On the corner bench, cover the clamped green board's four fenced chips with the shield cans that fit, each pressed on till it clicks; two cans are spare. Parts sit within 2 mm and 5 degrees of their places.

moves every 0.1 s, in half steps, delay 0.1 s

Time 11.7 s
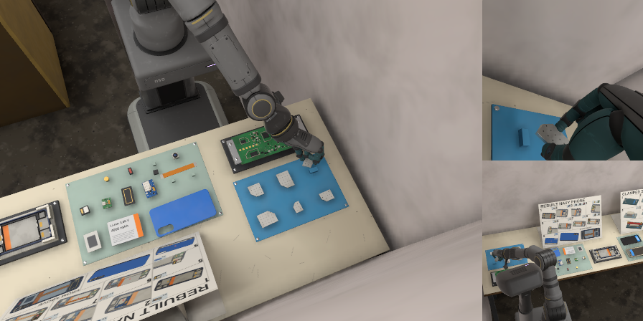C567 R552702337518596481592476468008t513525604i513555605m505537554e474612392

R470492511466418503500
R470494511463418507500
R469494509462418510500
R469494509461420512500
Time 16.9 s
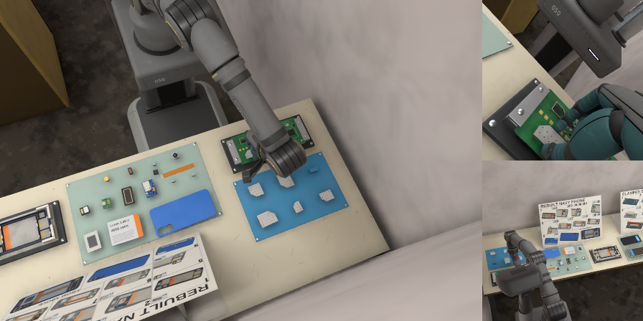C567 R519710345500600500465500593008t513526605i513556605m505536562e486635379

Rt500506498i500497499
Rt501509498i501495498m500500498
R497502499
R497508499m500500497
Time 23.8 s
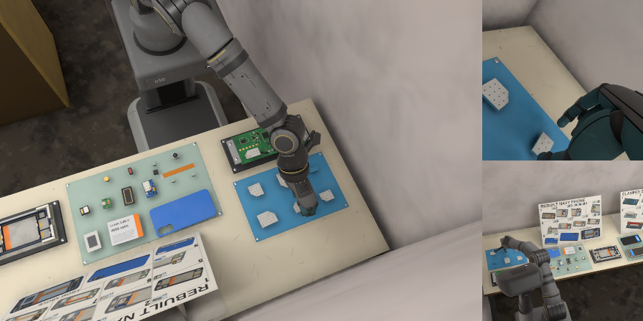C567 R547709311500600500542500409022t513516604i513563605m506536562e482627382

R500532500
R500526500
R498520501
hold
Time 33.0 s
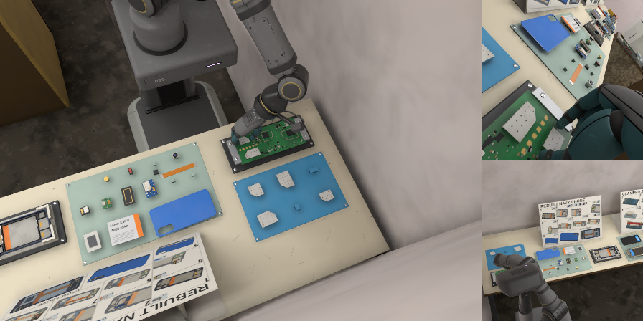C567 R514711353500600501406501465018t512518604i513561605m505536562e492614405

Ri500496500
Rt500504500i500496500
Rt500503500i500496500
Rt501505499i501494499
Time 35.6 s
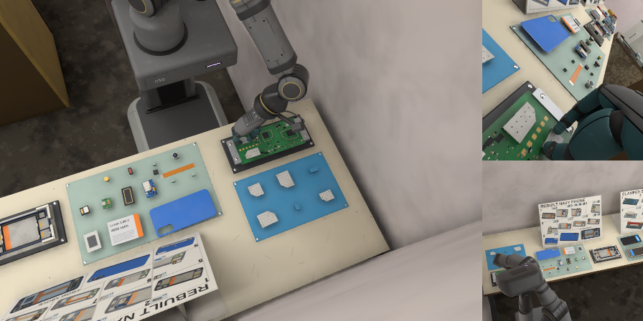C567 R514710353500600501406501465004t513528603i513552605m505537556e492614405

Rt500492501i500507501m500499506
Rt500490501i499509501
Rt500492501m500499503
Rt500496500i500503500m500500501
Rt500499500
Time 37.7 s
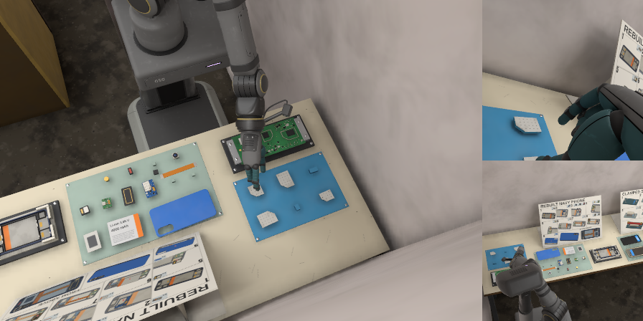C567 R523701321523590464482468407028t513512604i513567605m505536562e489610409

R522514413527428549500
R519520417534430546500
R517526422538434541500
R513536436536444533500
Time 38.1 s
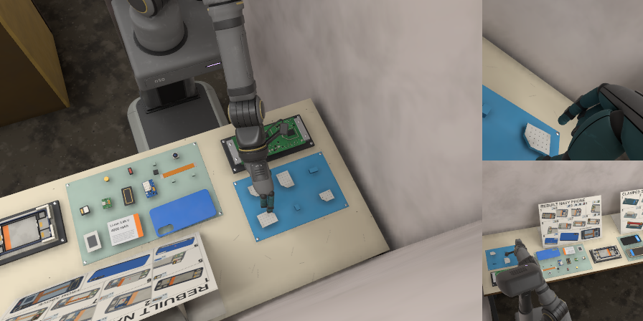C567 R526704311512598482518480404028t513512604i513567605m505536562e491614403

R509542451532458524500
R505534469521472516500
R503522483
hold
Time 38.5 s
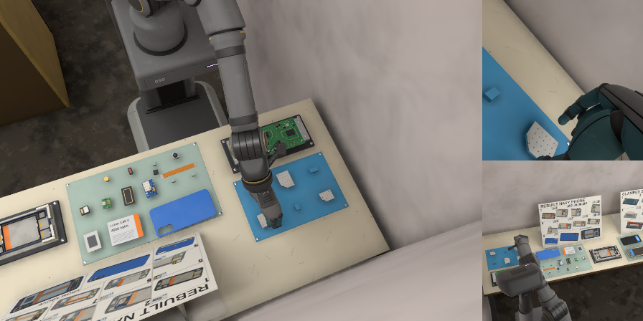C567 R527709304501600499540499408028t513512604i513567605m505536562e492623393

hold
hold
hold
R497510499
R498520501499502498500
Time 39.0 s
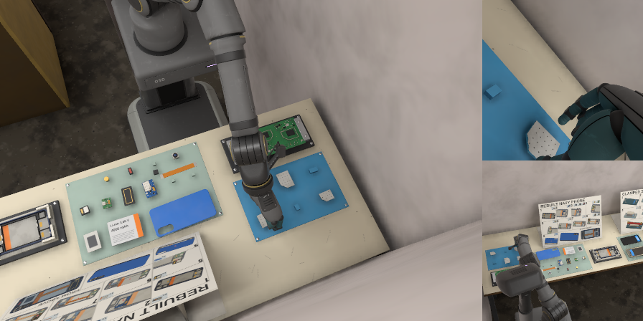C567 R528710304500600500542501409028t513512604i513567605m505536562e492625391

R498530501
R498530501
R500526500
R499518498
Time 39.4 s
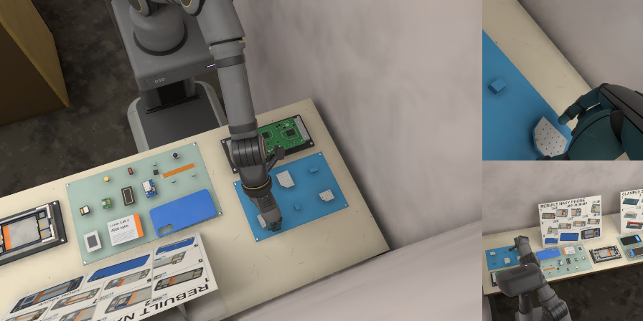C567 R527714304500600500541500409028t513512604i513567605m505536562e492626390

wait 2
R498502501
Rt500503500i500497500
Rt500506500i500495500
hold
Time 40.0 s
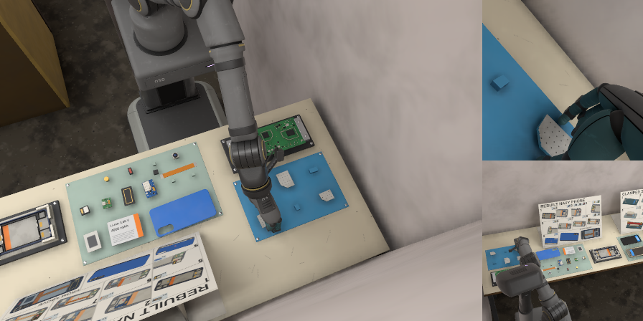C567 R528715304501600500541500409027t513512604i513567605m505536562e492627389

Ri500495500
Rt500504500i500495500
Ri500495500
Rt500503500i500495500
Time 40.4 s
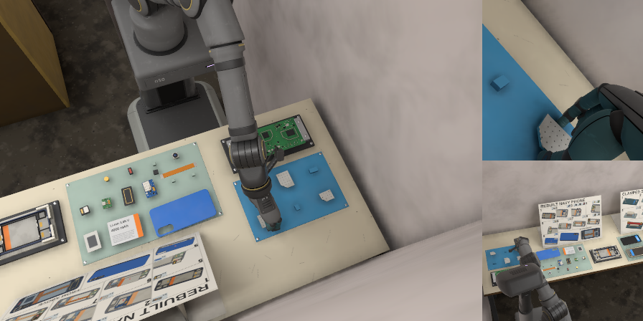C567 R528715304501600500541499409019t513518604i513563605m505536562e492626389

Rt500503500i500495500
Rt500501500i500497500
Rt500505499i501493498m500500499
Rt500506499i501492498m500500497
R497498499t500507499i501491498
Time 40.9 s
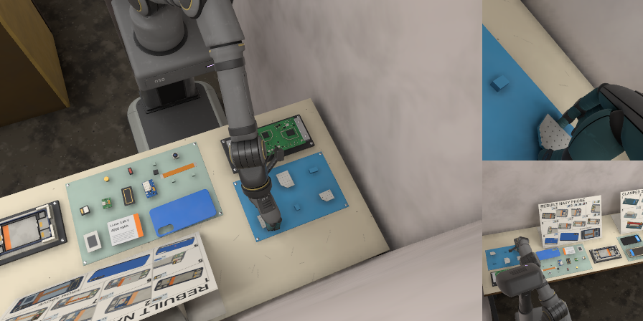C567 R528715304501600500541499409017t513519604i513560605m505536561e492626389

R497494499m500500497
R497486499i501493499m500500497
R500476500
R500470500
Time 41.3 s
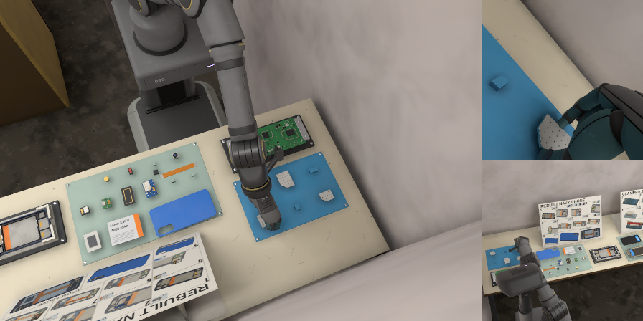C567 R527715304500600500541500409017t513519604i513560605m505536558e492626389

R500468500m500500498
R499476498
hold
hold
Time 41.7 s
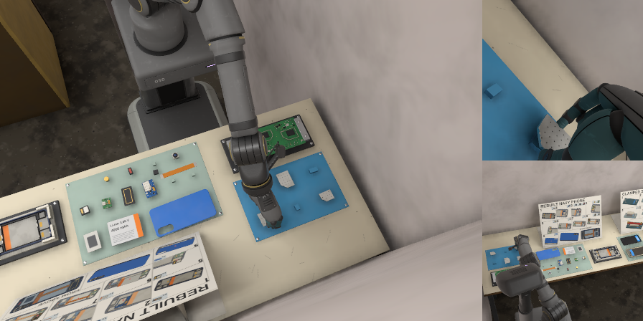C567 R527711304501600500541500409017t513519604i513560605m505536555e492625391

Rt501507499i500493499m500501499
R498498501
hold
hold
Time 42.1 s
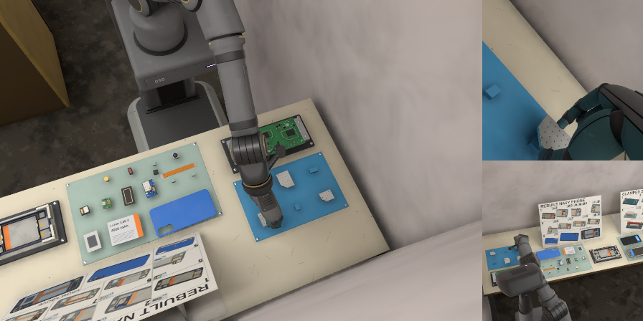C567 R527710304500600500541500409017t513519605i512560605m505537554e492624391

R500486504497484499500
R501474511495468498500
R502468517491450495500
R503468523488440495500
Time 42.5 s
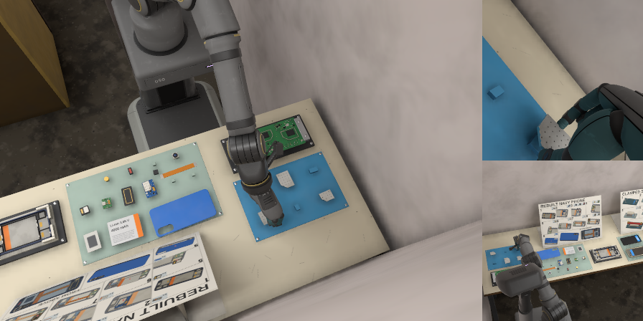C567 R528708305501600499549499413017t513519605i512560605m505537554e490623391

R504472527486430494500
R508474530482424495500e404484469
R509476531480418496500
R508478534479414497500
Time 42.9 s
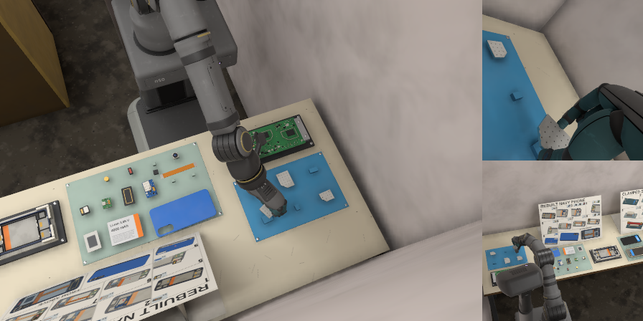C567 R529705309504600493575492435017t513519605i512560605m505537554e476618386

R509480536477412498500
R507482537475410499500
R508484539474410502500
R508488539475410503500
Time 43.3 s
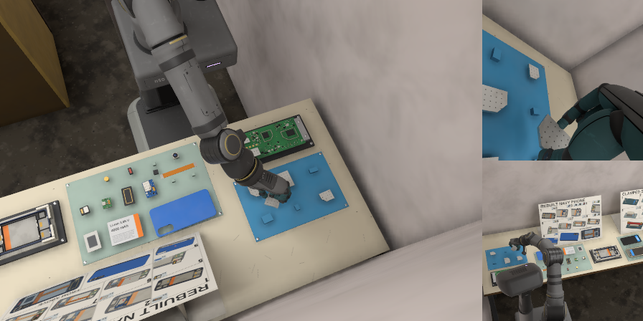C567 R530702314510598484596486475017t513519605i512560605m505537554e465619383

R509488540474410506500
R510490542475410508500
R510492544474412511500
R510492547474412511500
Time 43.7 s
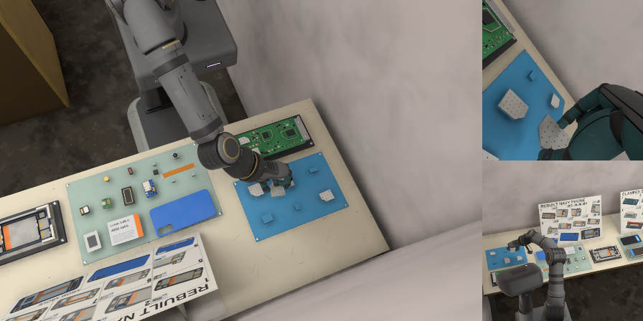C567 R532700320516596476597489522017t513519605i512560605m505537554e462621381

R510492548475412512500
R511492550477412516500
R512494552478412518500
R513494554478414520500
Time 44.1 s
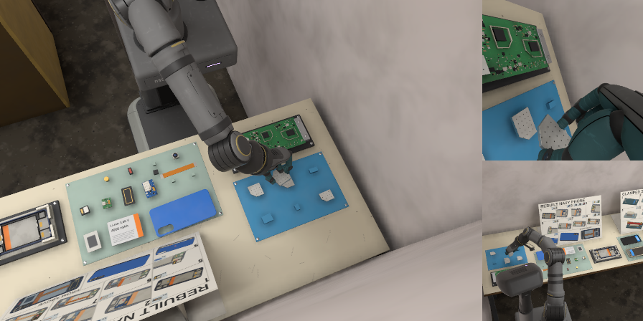C567 R534699327522594472578501563017t513519605i512560605m505537554e464622380

R514496556480412523500
R516496559483412524500
R518498563489412528500t499507499e560512508
R520498568494414529500
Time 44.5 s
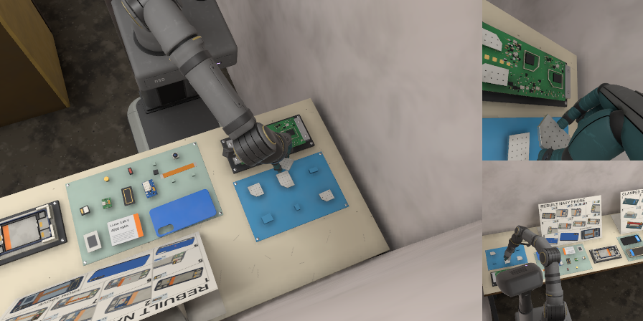C567 R536698335524593472541516590017t513519605i512560605m505537554e469623380

R523500573501416533500
R525506579509416536500
R529516586519422539500
R530526588526430543500
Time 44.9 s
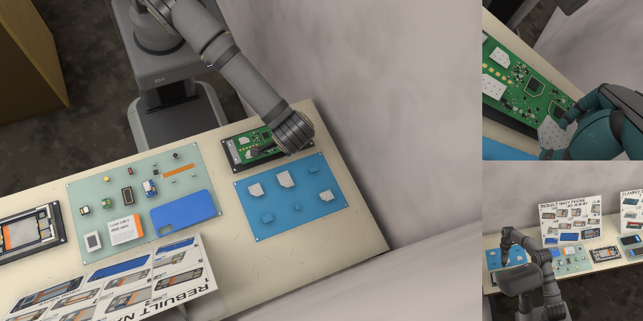C567 R540699346518597482496519598017t512519605i512560605m505537554e479626381

R526536576526446539500
R520544559521464530500
R511536535513480518500
hold
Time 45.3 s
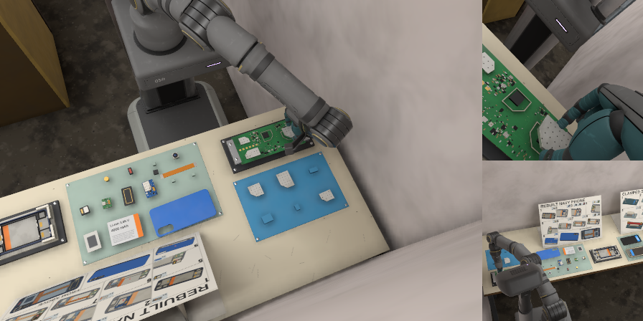C567 R544704358503600498467503594017t512519605i512560605m505537554e493638381

Rt501507498
R499502503
hold
hold
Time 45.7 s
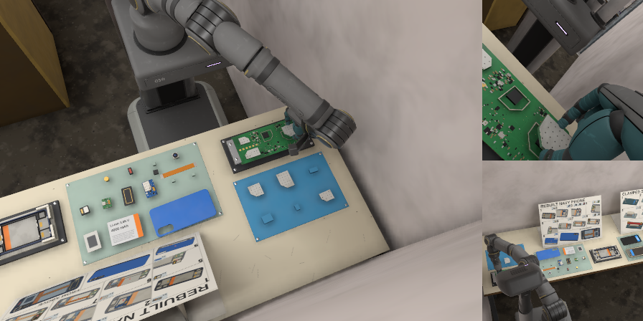C567 R544706359500600500464500593017t512519604i512560605m505537554e495642382

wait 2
R497508499500502500500
R496518497
R496524497501504502500
R496522497
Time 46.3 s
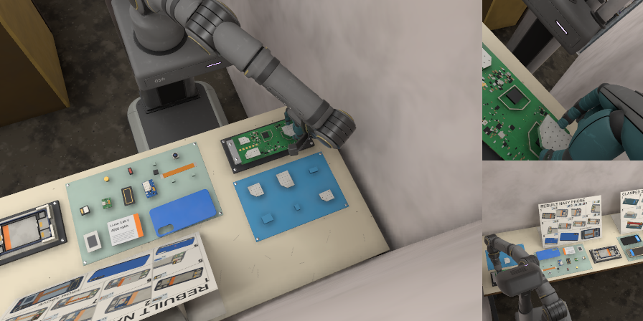C567 R544707359500600500465500594017t512519604i512560605m505537554e495642382

R497518499
R498512501t501505499i501495499
Rt500502500i500498500
Rt500499500i500501500
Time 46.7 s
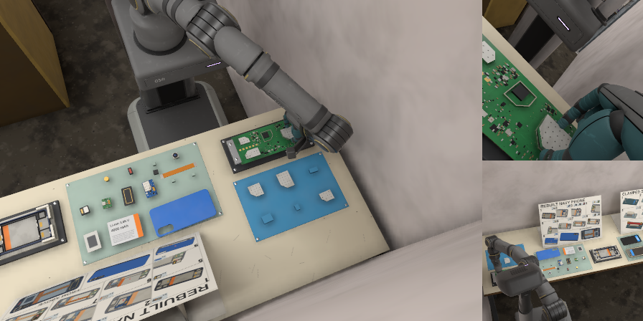C567 R544710359499600500466499594017t512519604i512560605m505537554e496644381

Rt500499500i500501500
Rt500498500i500502500
Rt500498500i500503500
Rt500497500i500503500
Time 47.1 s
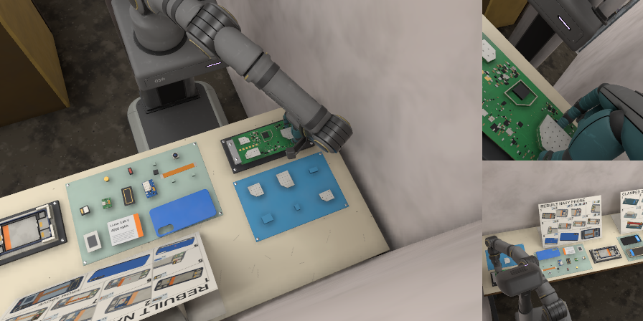C567 R544711359499600500466499594019t512517604i512562606m505537554e496644381

Rt500498500
Rt500499500
Rm500500502
Rm500499505
Rm500500505
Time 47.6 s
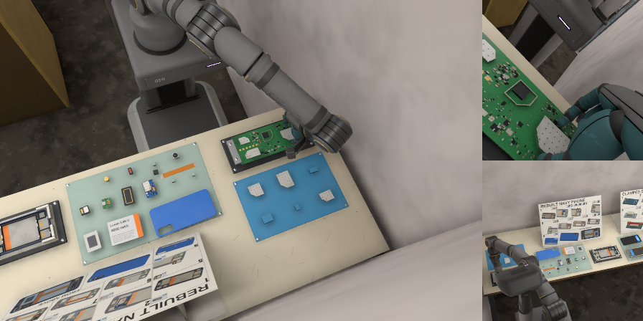C567 R544711359499600500466499594023t512515604i512564606m505537556e496644381

Rt501499500m500500505
hold
Rm500500503
hold
hold
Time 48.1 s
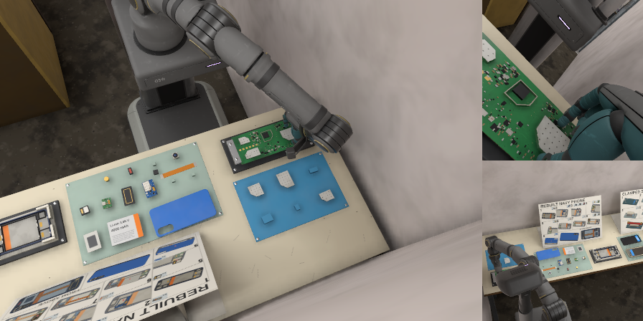C567 R544711359499600500466499594024t513514604i512565606m505537562e496644381

R500498500501498497500
R500496500t500503500i500496500
Rt500505500i500494500
R498496501500498500500i500494500
Rt500504500i500495500
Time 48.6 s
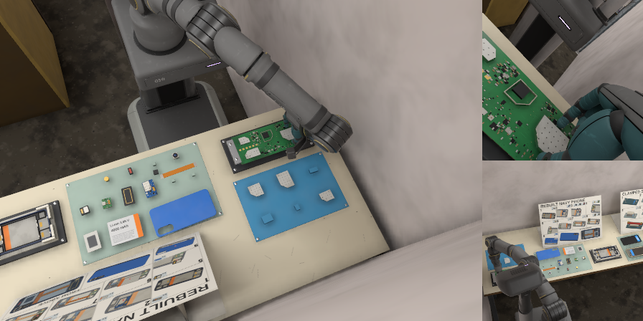C567 R544710359500600501465500594021t513516604i512562606m505537562e495644381

Rt500504500
Ri501494499
Rt500506499i501492498m500500498
R499506498t500507499i501491498m500500497
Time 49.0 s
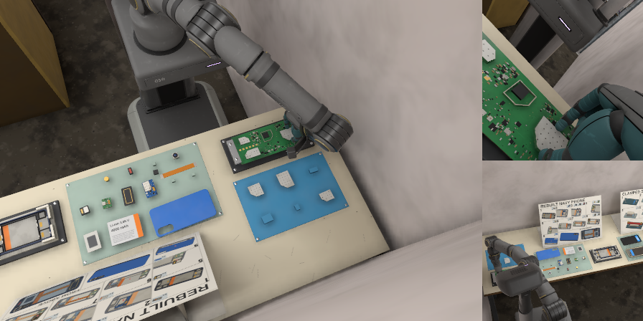C567 R544710360500600500465499594015t513520604i513557605m505537562e496644381

R499514498
R499520498t501506499i501494499m500500497
R499526498t501506498i501493498m500500497
Rt501507498i501492498
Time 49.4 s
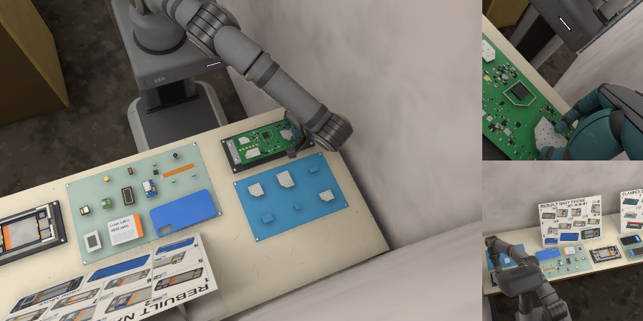C567 R544710360500600500465500594011t513522604i513554605m506537559e496644381

Rt501505499i501493499m500500497
R498516496i501493499
R498510496t501508499i502491498m500500498
R498504496t501504500i501495499m500500498
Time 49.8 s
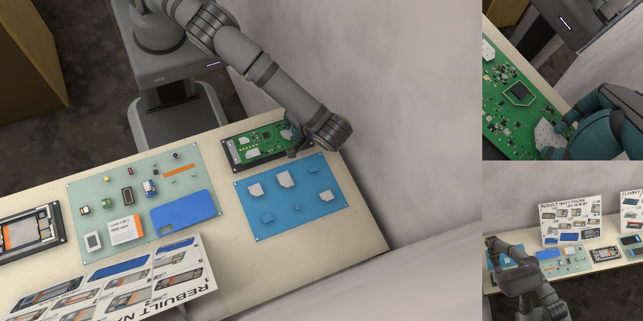C567 R544710360500600501465500594010t513522604i513553605m506537556e496644381

R498500496
R498498496t500502499i500497499
Rt500501500i500498500m500500501
Rt500499500i500498500m500500502
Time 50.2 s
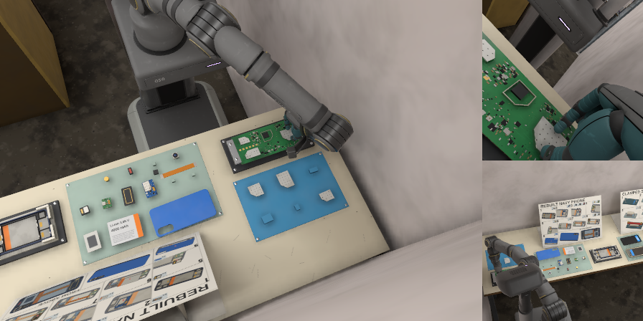C567 R544710360500600501465499594010t513523604i513554605m506537554e496644381

Ri500499500m500500503
Rt500498501m500500503
Rm500500503
Ri500500499m500500503
Rt500498500
Ri501500500
Rt500497500i500502501m500500502
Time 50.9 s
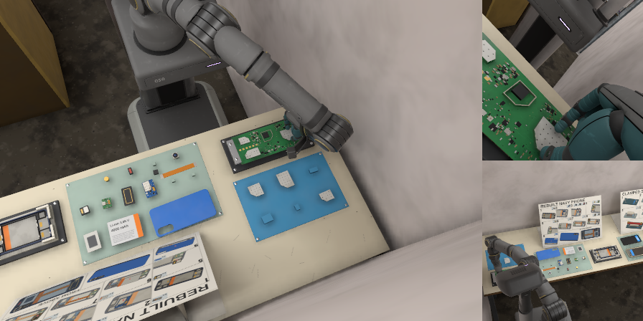C567 R544710359500600500465500594011t513522604i513555605m506537559e496644381

Rt500495500i500506501
Rt500494500i499508500
Ri499508500m499500502
Ri500505500
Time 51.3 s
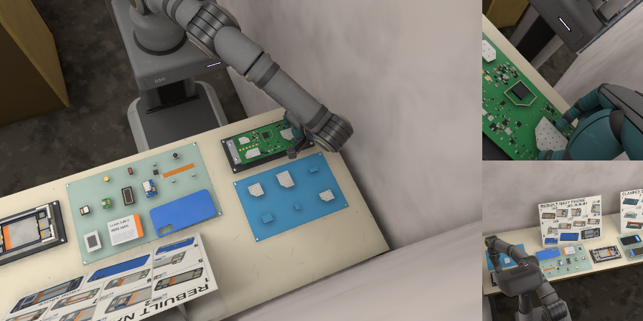C567 R544710359500600501465499594019t513517604i513561605m506537561e496644381

Ri500502500
hold
R497496499499502498500t500498500i500502500
R495482494495508494500t500497500
R489468487491514487500i500502500
